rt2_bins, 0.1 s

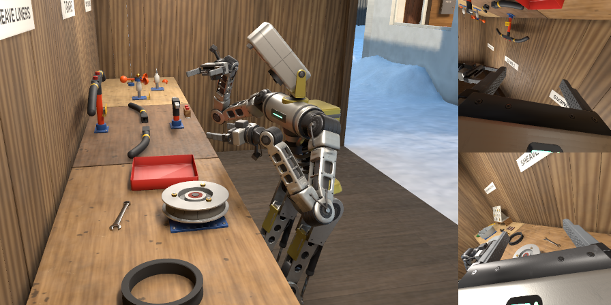R 350 -237 464, 84 53 -7, 52 -84 -13, 110. L 380 73 312, 53 -85 -7, 85 53 -5, 110. Base. Camera 906 1454 753, -35 -87 -33, -93 37 0

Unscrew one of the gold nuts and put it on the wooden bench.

0 128 128 128 128 128 128 0 128 128 128 128 128 128 0 131 128 133
